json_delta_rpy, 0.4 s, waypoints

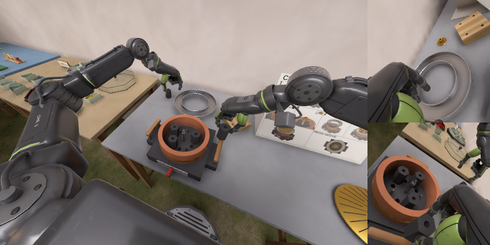R 400 3 190, -1 7 -100, 17 98 6, 18, tips 16 24 125, 15 69 125, 6 44 64, -10 43 57, -21 41 52. L 553 279 178, 3 -5 -100, -74 67 -6, 34, tips 15 -13 124, 15 -80 126, 6 -44 74, -10 -40 66, -22 -39 59. Base. Head 23 48. Camera 96 32 516, 61 26 -75, 39 -92 0

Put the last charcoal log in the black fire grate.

{"right": {"position": {"x": -19.6, "y": 64.5, "z": 18.6}, "rotation": {"roll": 0.1, "pitch": 0.3, "yaw": 7.0}, "grip": 0.03, "thumb": {"thumb_x": -1.0, "thumb_y": 3.0, "thumb_z": -1.0}, "index": {"index_x": 0.0, "index_y": -4.0, "index_z": -1.0}, "middle": {"middle_x": 0.0, "middle_y": -0.4, "middle_z": 4.9}, "ring": {"ring_x": 0.0, "ring_y": -1.2, "ring_z": 3.8}, "little": {"little_x": 0.1, "little_y": -1.8, "little_z": 4.2}}, "left": {"position": {"x": 76.3, "y": 35.2, "z": -31.7}, "rotation": {"roll": 0.5, "pitch": -0.5, "yaw": 16.1}, "grip": 0.36, "thumb": {"thumb_x": 0.1, "thumb_y": 0.3, "thumb_z": 0.0}, "index": {"index_x": -0.3, "index_y": -0.2, "index_z": 0.0}, "middle": {"middle_x": -0.1, "middle_y": 0.0, "middle_z": -0.4}, "ring": {"ring_x": 0.0, "ring_y": -0.2, "ring_z": -0.1}, "little": {"little_x": 0.2, "little_y": -0.1, "little_z": 0.0}}, "base": {"forward": -0.1, "left": -0.2, "turn_left": 0.0}, "head": {"pan": -0.1, "tilt": 0.0}}
